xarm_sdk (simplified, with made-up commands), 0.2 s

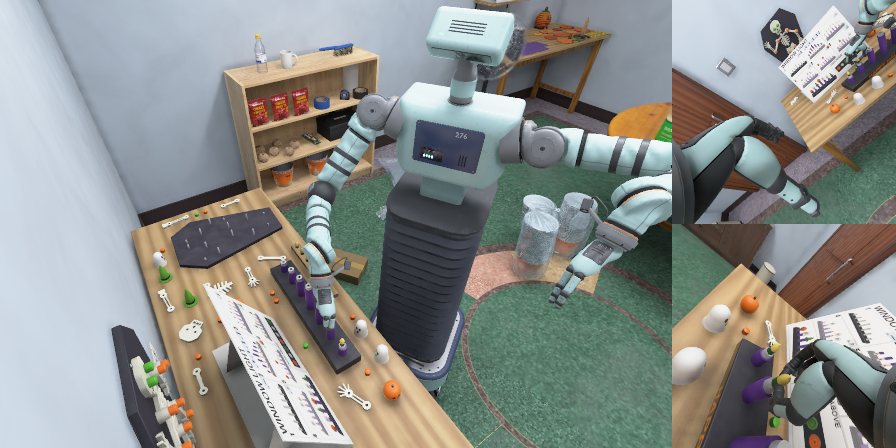R 547 -132 92, 3 0 -100, 82 57 2, 4, tips 15 26 90, 16 47 92, 5 38 54. L 420 350 372, 0 0 -100, -91 42 0, 81, tips 13 10 103, 18 -89 104, 3 -90 105. Base. Camera 1057 179 957, -67 -37 -65, -47 88 -2
right.set_servo_cartesian([547.2, -132.1, 92.0, 178.6, 0.9, 124.8])
right.set_gripper_position(39)
right.move_thumb(14.8, 25.8, 90.5)
right.move_index(15.6, 46.6, 92.2)
right.move_middle(5.2, 37.6, 54.3)
left.set_servo_cartesian([419.7, 350.4, 371.7, 179.8, -0.1, -114.9])
left.set_gripper_position(850)
left.move_thumb(12.7, 10.3, 103.3)
left.move_index(17.8, -89.0, 104.3)
left.move_middle(3.4, -89.5, 105.2)
base.move(0.0, 0.0, 0.0)

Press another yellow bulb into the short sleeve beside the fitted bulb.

right.set_servo_cartesian([547.0, -132.0, 92.1, 178.6, 0.8, 124.8])
right.set_gripper_position(0)
right.move_thumb(15.3, 30.0, 88.8)
right.move_index(16.4, 42.0, 89.9)
right.move_middle(5.2, 37.7, 54.2)
left.set_servo_cartesian([419.6, 350.3, 371.8, 179.8, -0.1, -114.9])
base.move(0.0, -0.1, 0.0)
